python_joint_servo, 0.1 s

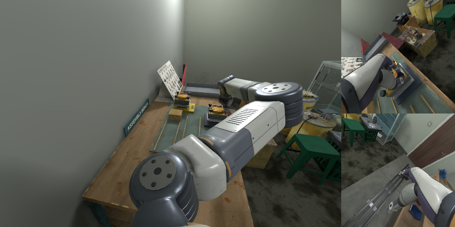R joints 97 15 -73 84 -120 94 -117, 624 1 274, 0 0 -100, 100 0 0, 96, tips 15 -12 123, 21 106 124, 4 106 125, -13 107 122, -28 104 102. L joints 103 22 103 69 -82 -46 -44, 476 770 131, 2 3 -100, -55 -83 -3, 4, tips 18 -34 124, 15 -61 125, 6 -44 71, -10 -40 63, -21 -40 56. Torso joints 669. Base. Head 83 31. Camera 61 90 554, 10 85 -52, 99 -12 0
right.servo_j([1.684, 0.256, -1.278, 1.459, -2.097, 1.641, -2.035])
right.gripper.move(0.096)
right.move_thumb(0.015, -0.012, 0.123)
right.move_index(0.021, 0.106, 0.124)
right.move_middle(0.004, 0.106, 0.125)
right.move_ring(-0.013, 0.107, 0.122)
right.move_little(-0.028, 0.104, 0.102)
left.servo_j([1.801, 0.391, 1.806, 1.196, -1.430, -0.807, -0.773])
left.gripper.move(0.004)
left.move_thumb(0.018, -0.034, 0.124)
left.move_index(0.015, -0.061, 0.125)
left.move_middle(0.006, -0.044, 0.071)
left.move_ring(-0.010, -0.040, 0.063)
left.move_little(-0.021, -0.040, 0.056)
torso.move(0.669)
base.move(0.000, 0.000, 0.000)
head.move(1.450, 0.549)

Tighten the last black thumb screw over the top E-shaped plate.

right.servo_j([1.684, 0.257, -1.278, 1.459, -2.097, 1.640, -2.035])
left.servo_j([1.872, 0.500, 1.865, 1.129, -1.365, -0.949, -1.189])
left.gripper.move(0.000)
left.move_thumb(0.018, -0.059, 0.113)
left.move_index(0.021, -0.032, 0.112)
left.move_middle(0.006, -0.044, 0.069)
left.move_ring(-0.010, -0.040, 0.061)
left.move_little(-0.021, -0.040, 0.055)
